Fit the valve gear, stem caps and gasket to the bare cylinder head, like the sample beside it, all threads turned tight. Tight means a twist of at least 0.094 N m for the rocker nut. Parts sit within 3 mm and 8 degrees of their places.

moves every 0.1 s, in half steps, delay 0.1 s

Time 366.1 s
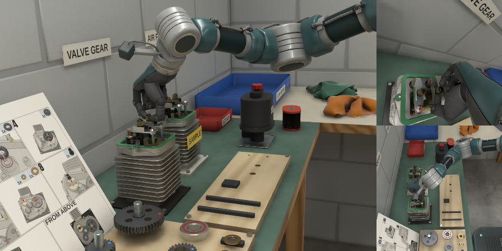C516 R477562478500600501443499582012t517528607i517565608m507543568r490541560l478541554e558529504

Ri500499500m500501504r500498503l500500503
Rr500498503l500500503
Rt500501500r500499503
Rm500500501
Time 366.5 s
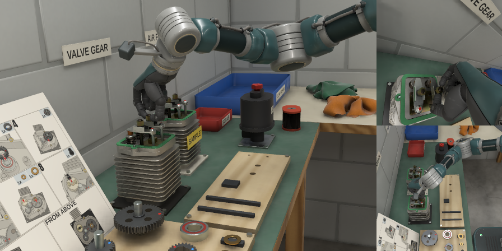C516 R477562478500600501443499582010t517529606i517565608m507544573r490539564l478539559e558529504

R500498497500492500500r500501501
R500498497500480500500r500501501
R502498499500468500500r500501501
R502500499500460500500
R500500497500456500500
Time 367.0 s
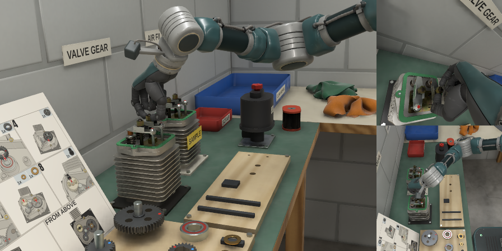C516 R477562478500600501433499574010t517530606i517565608m507544574r490540565l478539559e561529507

R500500497500456500500
R500498497500460500500
R499498498498466501500
R500498497498478501500e515494514
